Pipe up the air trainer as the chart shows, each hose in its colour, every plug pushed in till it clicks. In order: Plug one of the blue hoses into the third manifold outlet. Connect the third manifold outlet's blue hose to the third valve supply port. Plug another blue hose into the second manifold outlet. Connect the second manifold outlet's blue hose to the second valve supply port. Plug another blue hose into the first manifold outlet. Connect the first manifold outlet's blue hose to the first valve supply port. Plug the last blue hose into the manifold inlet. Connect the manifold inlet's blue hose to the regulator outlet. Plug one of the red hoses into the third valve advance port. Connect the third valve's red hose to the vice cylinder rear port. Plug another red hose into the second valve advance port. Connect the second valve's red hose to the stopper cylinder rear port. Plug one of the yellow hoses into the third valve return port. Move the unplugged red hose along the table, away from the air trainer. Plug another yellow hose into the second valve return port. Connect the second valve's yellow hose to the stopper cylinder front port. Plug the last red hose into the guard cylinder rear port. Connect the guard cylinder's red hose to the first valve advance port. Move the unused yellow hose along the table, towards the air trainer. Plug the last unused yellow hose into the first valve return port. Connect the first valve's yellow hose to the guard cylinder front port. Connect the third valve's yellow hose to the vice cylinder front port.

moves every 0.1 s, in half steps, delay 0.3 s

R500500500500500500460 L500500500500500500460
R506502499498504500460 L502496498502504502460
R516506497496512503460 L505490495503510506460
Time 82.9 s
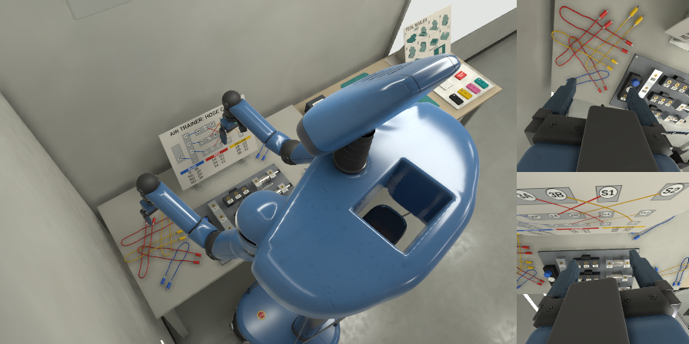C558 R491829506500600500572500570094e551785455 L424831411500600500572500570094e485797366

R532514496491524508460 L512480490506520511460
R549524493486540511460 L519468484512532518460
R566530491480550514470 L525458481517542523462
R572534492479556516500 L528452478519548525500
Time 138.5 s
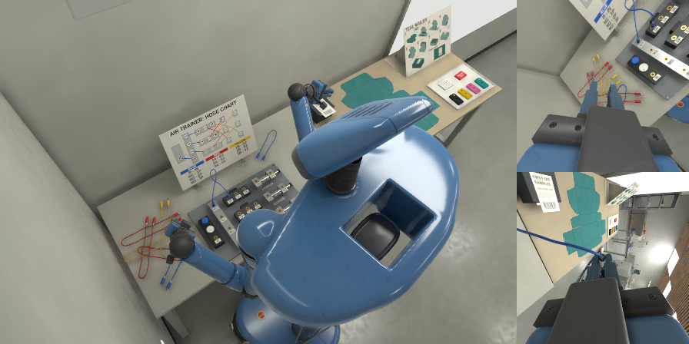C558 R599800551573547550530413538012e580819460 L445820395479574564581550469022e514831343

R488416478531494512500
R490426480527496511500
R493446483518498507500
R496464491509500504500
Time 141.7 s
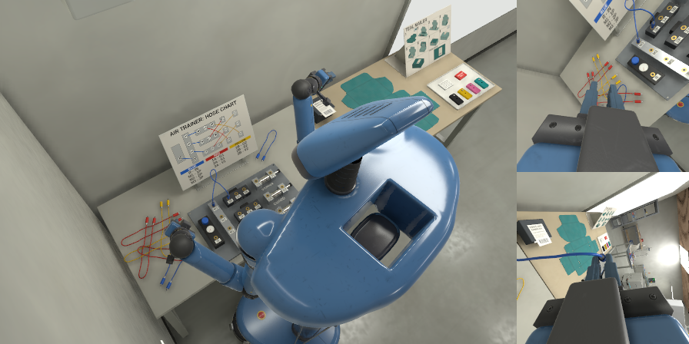C558 R594771543563536569541409510012e575816462 L445820395479574564581550469022e514831343

hold
hold
hold
hold
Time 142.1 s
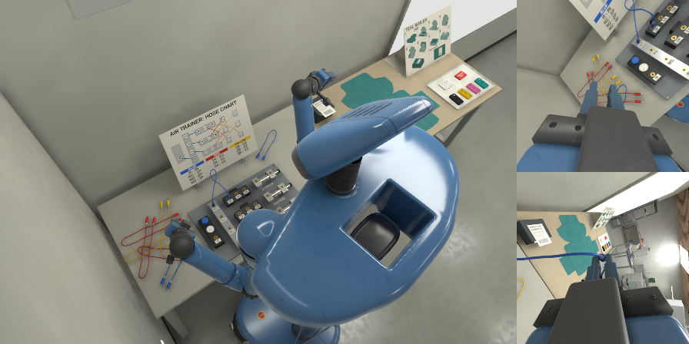C558 R594771543563536569541409510012e575816462 L445820395479574564581550469022e514831343

hold
hold
hold
hold
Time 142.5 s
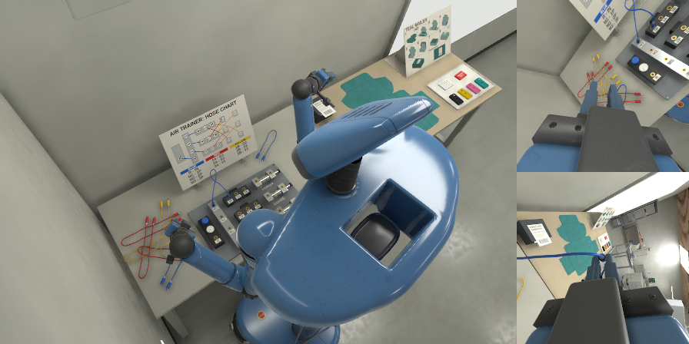C558 R594771543563536569541409510012e575816462 L445820395479574564581550469022e514831343

hold
hold
hold
hold
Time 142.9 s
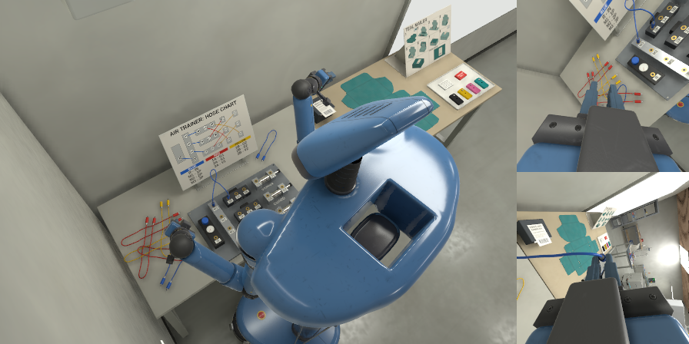C558 R594771543563536569541409510012e575816462 L445820395479574564581550469022e514831343

hold
hold
hold
hold
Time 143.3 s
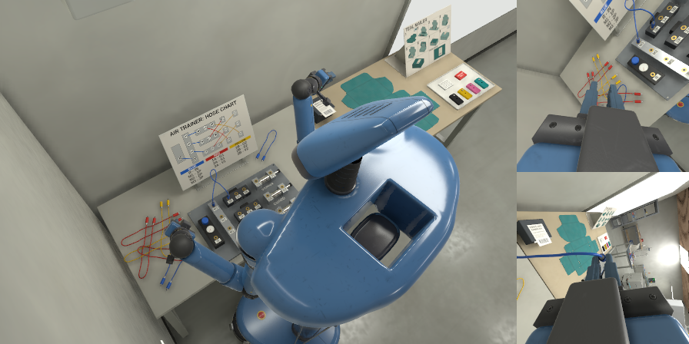C558 R594771543563536569541409510012e575816462 L445820395479574564581550469022e514831343

hold
hold
hold
R496498499 L504510497497496496500
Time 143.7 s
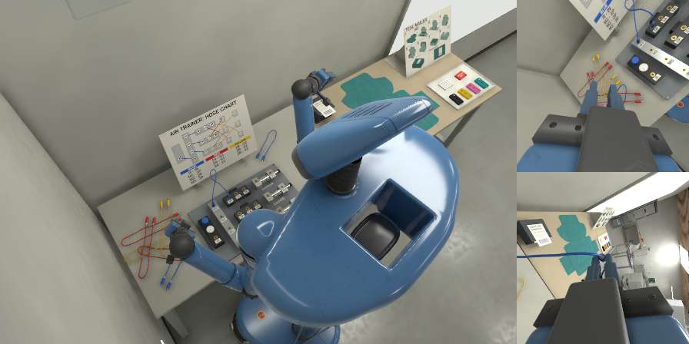C558 R594771543563536569541409510012e575816462 L445820395479574564581550469022e514831343

R489496496 L507524493493490493500
R478494492 L512546488486482490500
R469492488 L517564481479472488500
R456490482 L524578467473466487500
R445488478500498502500 L530582454467462488500
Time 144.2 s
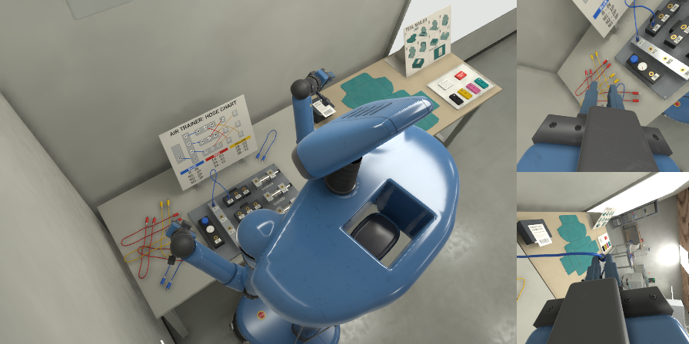C558 R593771543563536569541409510012e575816462 L446823395479576562584547471022e516831343

R430486477505490505500 L532578443464462493500
R417484473510480508500 L532570435463464499500
R404482467514470511500 L533558427462466505500
R395478461515464515500 L530546423463470509500
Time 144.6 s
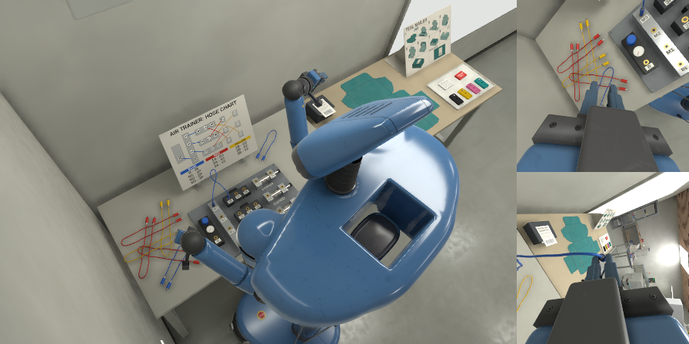C558 R584769539562536569541409510012e569815462 L451839388474588539593534485022e528830338

R383476451514462518500 L524532426466476513500
R375476445514460518500 L518520435470482514500
R372478437510462519500 L511510453480488510500
R372480429507466517500 L505504473487492507500
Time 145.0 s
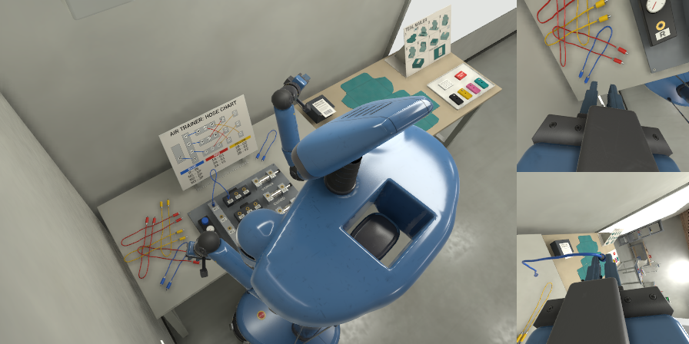C558 R563765532543533584547412510012e562816455 L457853372466594505594534500022e540827328

R375480422505466515500 L502500487
R380480415503466516500
R385482408501466516500
R388484403501466516500
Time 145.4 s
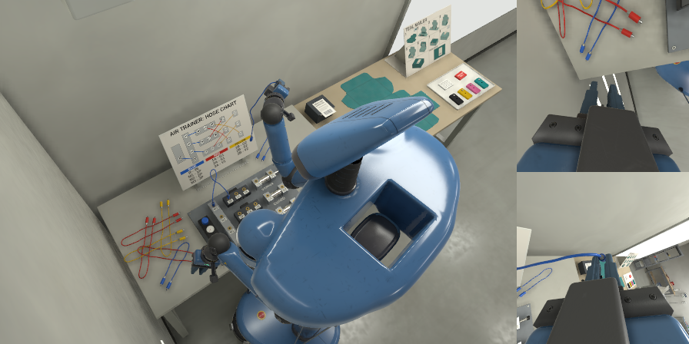C558 R535760518514530594554418518012e553815445 L460856362458590486590543504022e544825321

R391486397499462515500
R393488390495458515500
R395492386491454516500
R396492382489448516500
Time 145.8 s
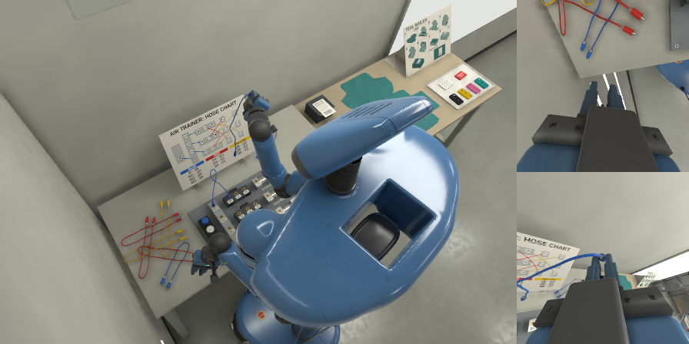C558 R509756498486528595558424531012e545814433 L460856361458590485590543504022e544825321

R397494377485440517500
R399496375481436516500
R402496372480436510500
R404496370479438506500
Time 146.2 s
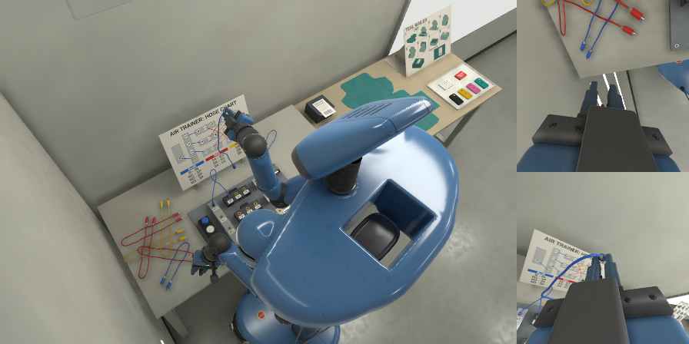C558 R485754473452530583551433554012e540812422 L460856361458590485590543504022e544825321

R405500367478438500500
R407502367477440494500
R411506366474440493500
R416510370472442491500
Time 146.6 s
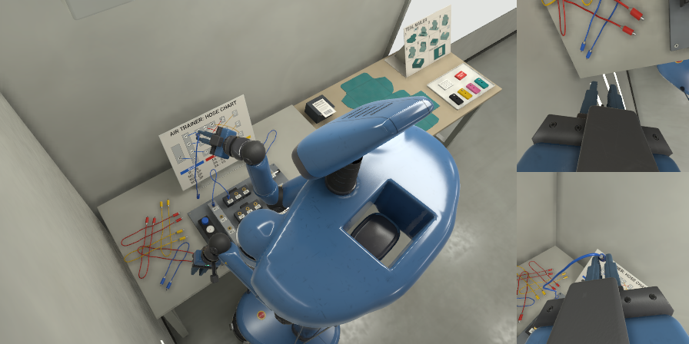C558 R464753445419534547524447581012e537809417 L460855361458590485590543504022e544825321

R421518377468444492500
R427528384462446495500
R435536392455454498500
R443540405451462499500
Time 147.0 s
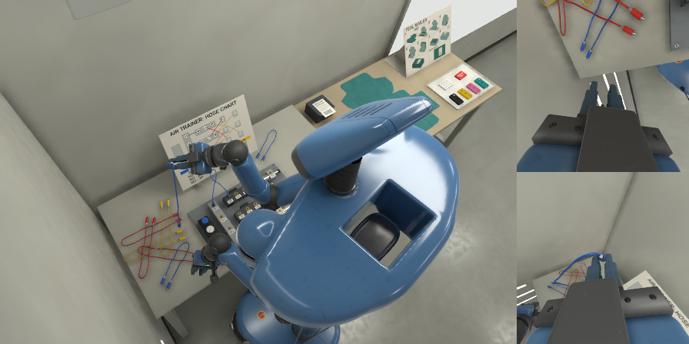C558 R444755416410543501483463592012e530802416 L460856361458590485590543504022e544825321

R452544418451472497500
R456546431454482493500
R463548444461490489500
R471550455467494488500
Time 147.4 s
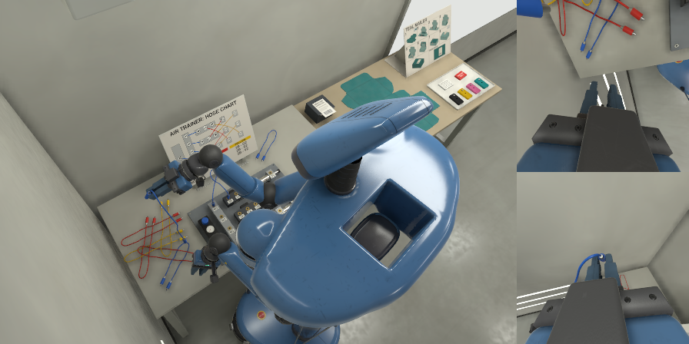C558 R429762391418539457451493587012e528801417 L460856361458590485590543504022e544825321

R477550468475498486500
R484548479483500485500
R490544488490502488500
R495538495492502491500
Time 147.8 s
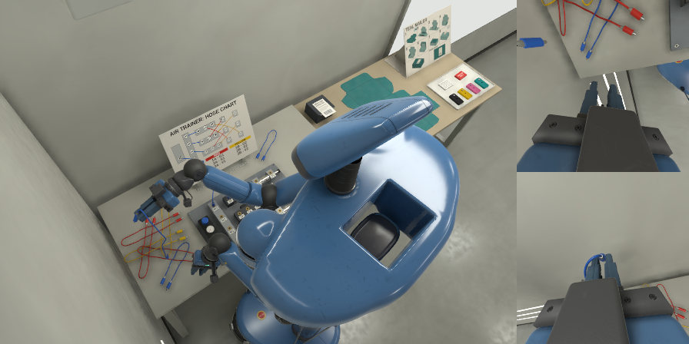C558 R421773377426529439444522580012e529802415 L460856361458590485590543504022e544825321

R500526498495500493500
R500516500
R500508500500500498500
hold
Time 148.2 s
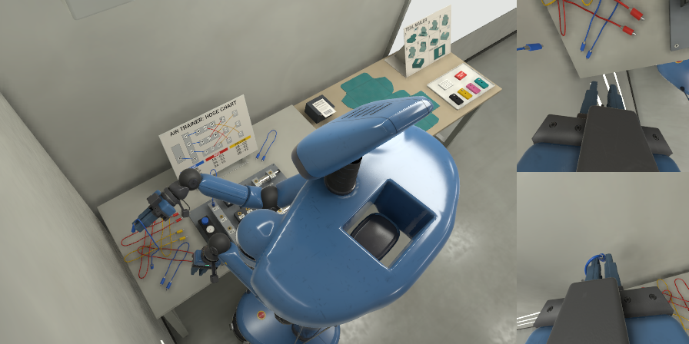C558 R418783374428529437447535577012e531803414 L460856361458590485590543504022e544825321

hold
hold
hold
hold
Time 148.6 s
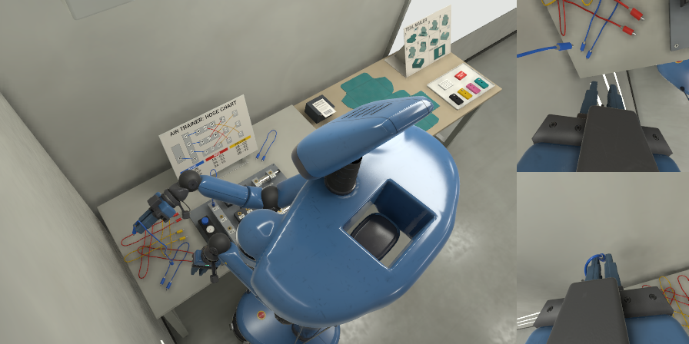C558 R418785374429530437447537577012e531804414 L460856361458590485590543504022e544825321

hold
hold
hold
hold
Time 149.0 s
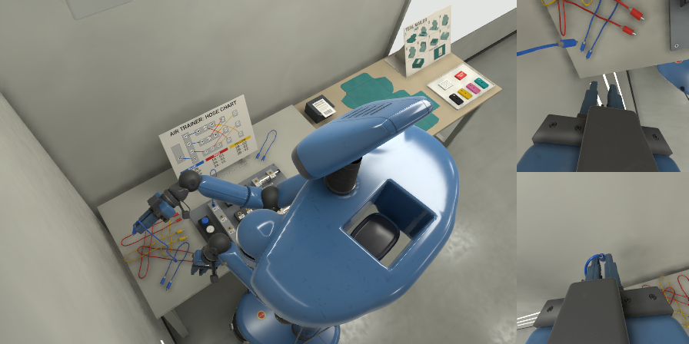C558 R418785374429530437447537577012e531804414 L460856361458590485590543504022e544825321

hold
hold
hold
hold
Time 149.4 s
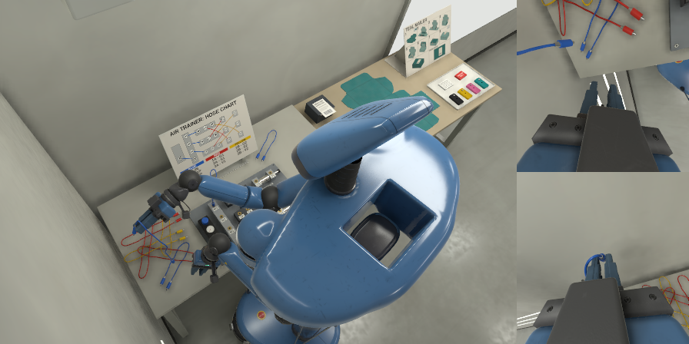C558 R418785374429530437447537577012e531804414 L460856361458590485590543504022e544825321

hold
hold
hold
hold
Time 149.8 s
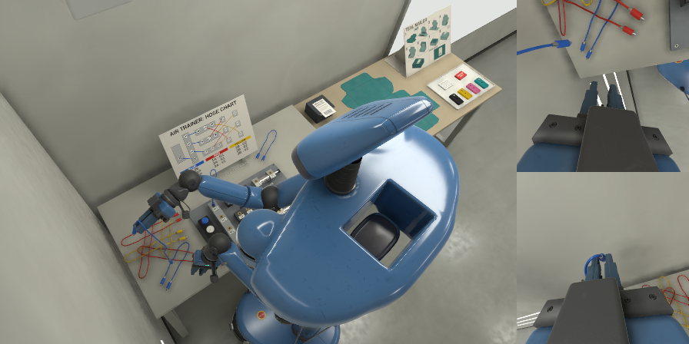C558 R418785374429530437447537577012e531804414 L460856361458590485590543504022e544825321

hold
hold
hold
hold
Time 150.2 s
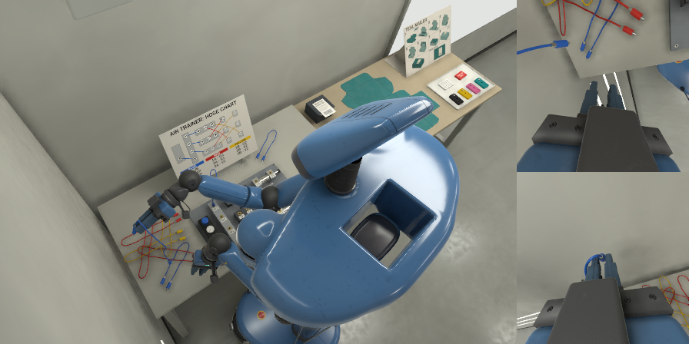C558 R418785374429530437447537577012e531804414 L460856361458590485590543504022e544825321

hold
hold
hold
hold
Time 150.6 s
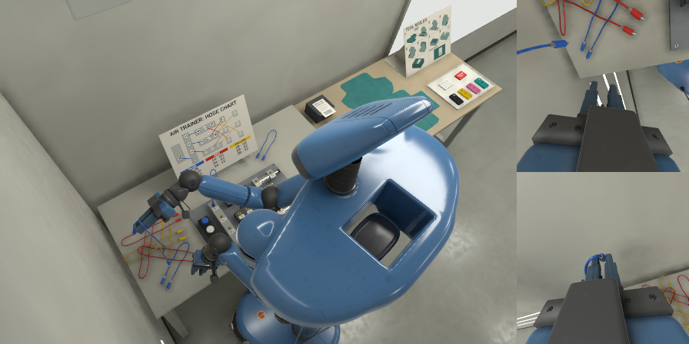C558 R418785374429530437447537577012e531804414 L460856361458590485590543504022e544825321

hold
hold
hold
hold
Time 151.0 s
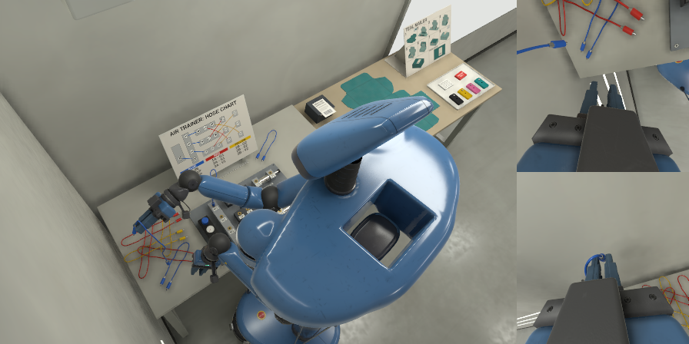C558 R418785374429530437447537577012e531804414 L460856361458590485590543504022e544825321

hold
hold
hold
hold
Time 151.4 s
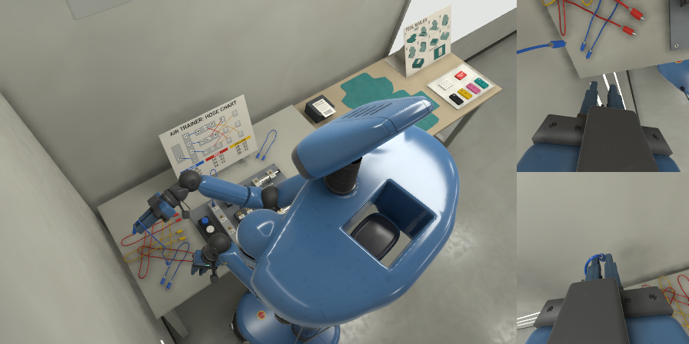C558 R418785374429530437447537577012e531804414 L460856361458590485590543504022e544825321

R502502500
R506508497
R509514494
R511522492
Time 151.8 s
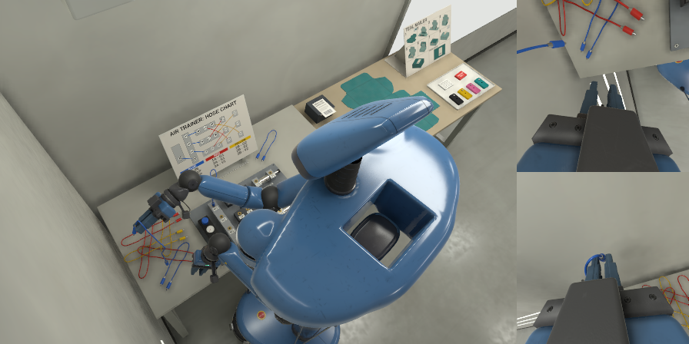C558 R418785374429530437447537577012e531804414 L460856361458590485590543504022e544825321

R514532489
R518542488501498496500
R522552488505492485500
R524562487509486474500
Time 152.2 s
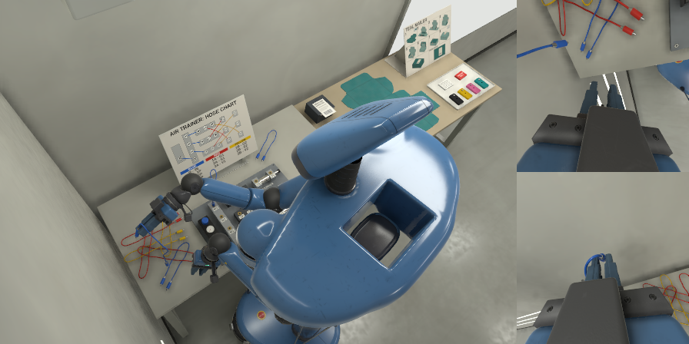C558 R420789373429530437447537577012e533806414 L460856361458590485590543504022e544825321

R525570491510484468500
R526572495510484466500
R525572503508488470500
R525572512507492474500
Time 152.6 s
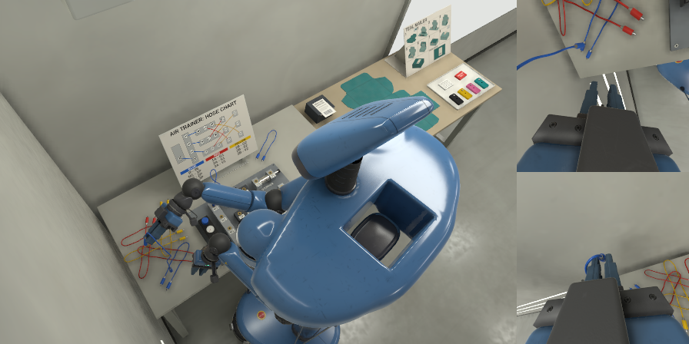C558 R425802370438542433447541575012e535808413 L460855361458590485590543504022e544825321

R530572521504494479500
R537566532503498485500
R543558545502504491500
R549550556503506495500
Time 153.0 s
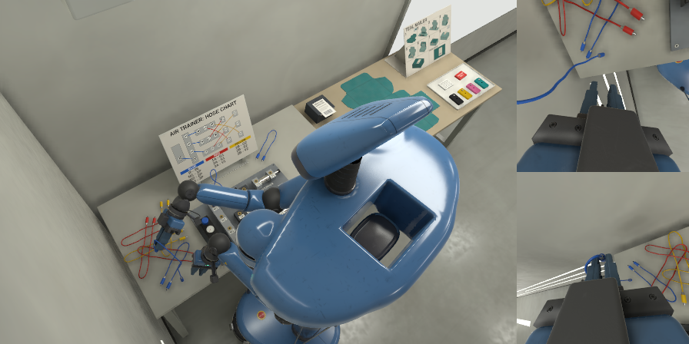C558 R430818371455558432451548573012e533806414 L460856361458590485590543504022e544825321

R558540566502510500500
R561530576501514504500
R566522581503516507500
R567516585508518509500
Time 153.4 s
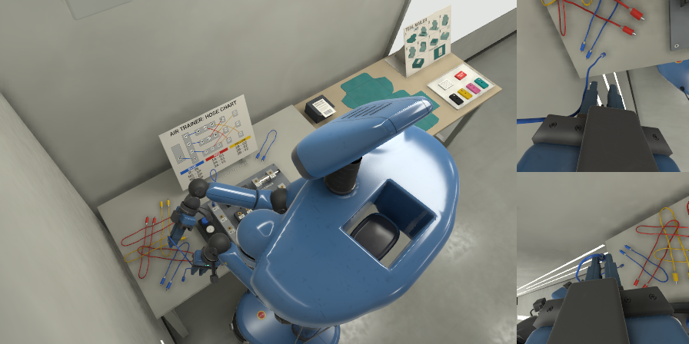C558 R440830382456561434456549575012e542813418 L460856361458590485590543504022e544825321

R568516589514520508500
R568518589520520506500
R566528587527522505500
R561540584533522500500
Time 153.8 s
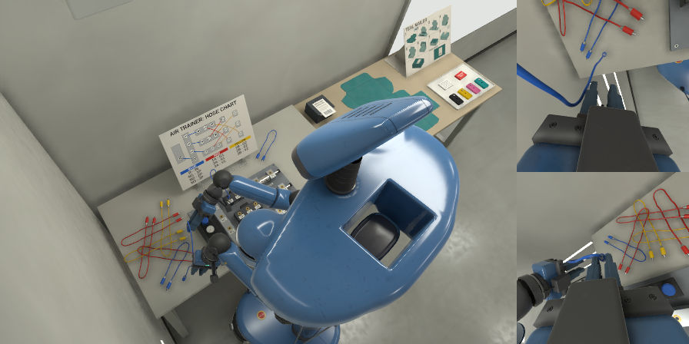C558 R455835400445561444464544583012e560824422 L460856361458590485590543504022e544825321

R555552577536522497500
R550562568537522493500
R542572557535518489500
R533576547531514490500
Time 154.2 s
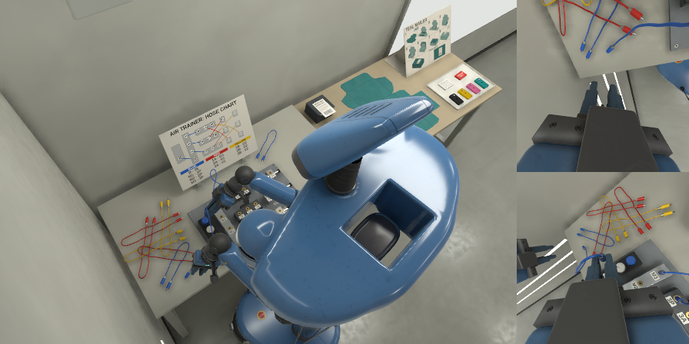C558 R470842419436570467478524594012e578829421 L460856361458590485590543504022e544825321

R524578532519508494500
R516572521
R510562512
R507550507
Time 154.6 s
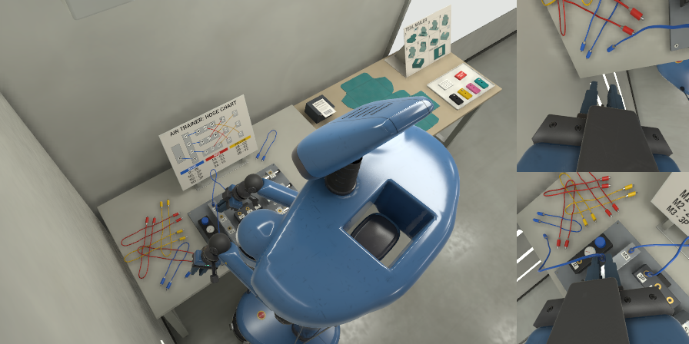C558 R479858431439579493490502600012e589831419 L460856361458590485590543504022e544825321

R505536503
R503524504
R502516502
R502510500
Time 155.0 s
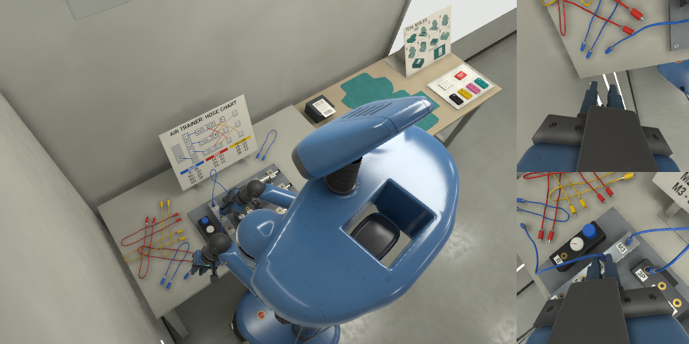C558 R481872433439579494491501600012e594831418 L460856361458590485590543504022e544825321

R500504500
hold
hold
hold
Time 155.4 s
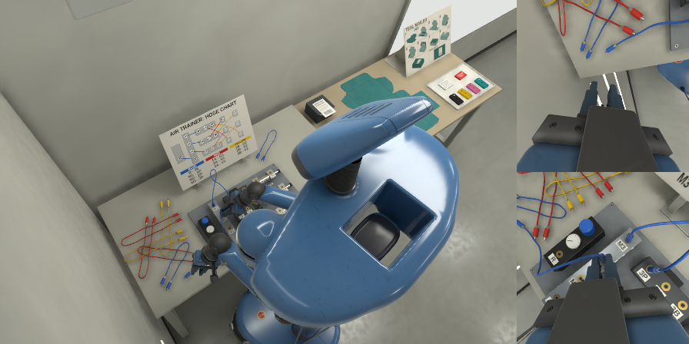C558 R481875433439579494491501600012e594831417 L460856361458590485590543504022e544825321

R500504500
R500512500500500502500
R500514500
R500514500
R502514500
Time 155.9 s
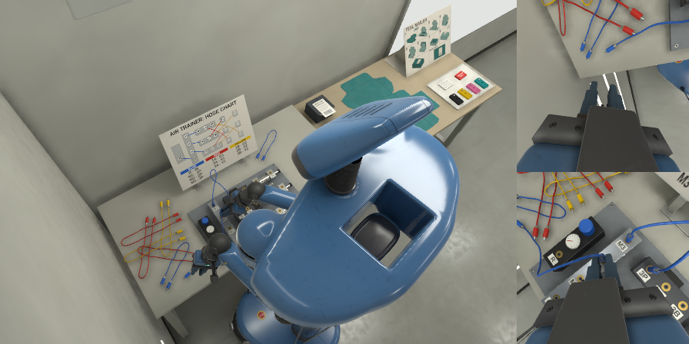C558 R481875433439579494491501600012e594831418 L460856361458590485590543504022e544825321

R502512500
hold
R502508500
hold
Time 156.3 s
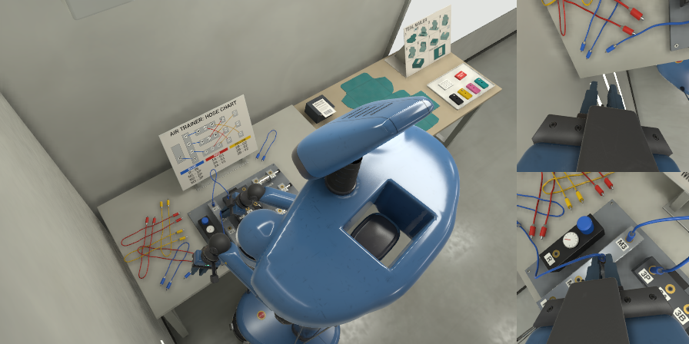C558 R481878433438578494491500600012e595831417 L460855361458590485590543504022e544825321

hold
R502516500
R504524499
R504528499
